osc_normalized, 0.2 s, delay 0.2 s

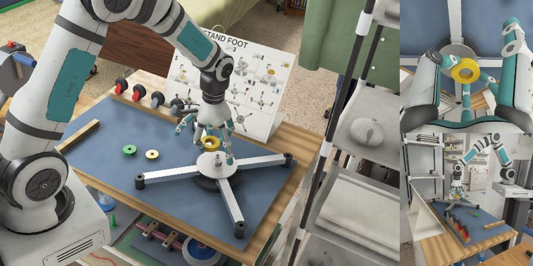R 563 74 126, 0 1 -100, 96 27 0, 50, tips 0 -31 145, 94 -31 143, 19 26 145, -21 29 146, -92 -30 144. Base. Camera -55 -645 908, 49 61 -62, 80 -60 5

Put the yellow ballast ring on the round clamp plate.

[0.010, -0.021, -0.021, 0.000, 0.000, 0.000, 0.56, 0.000, 0.000, 0.000, -0.017, 0.004, 0.006, 0.000, 0.000, 0.000, 0.000, 0.000, 0.000, 0.000, 0.000, 0.000, 0.000, 0.000, 0.000]
